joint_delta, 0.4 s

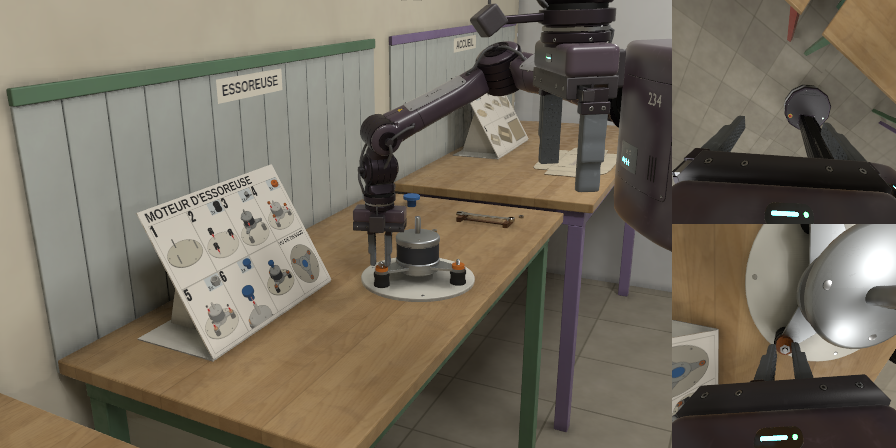R joints 101 62 -128 79 -64 10 -149, 487 -459 69, 0 0 -100, -97 23 0, 21. L joints 10 146 20 119 -78 62 132, 343 293 453, 0 0 -100, 0 -100 0, 110. Torso joints 795. Base. Camera 575 982 619, 0 -95 -31, -100 1 -3

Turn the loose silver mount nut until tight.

R499500500499500501501479 L499500500499500500500500 B500500500
